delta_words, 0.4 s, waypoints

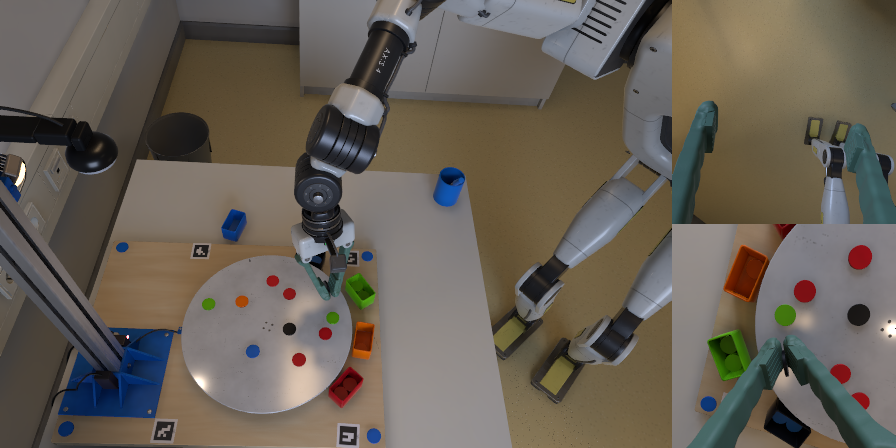R 28 836 461, 10 97 -22, -90 0 -43, 1. L 679 660 46, 0 100 0, -69 0 72, 124. Camera 950, 4 81 59, 100 -5 0

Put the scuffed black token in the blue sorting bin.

R up 7 away 1 tipaway 0 close 1 L right 0
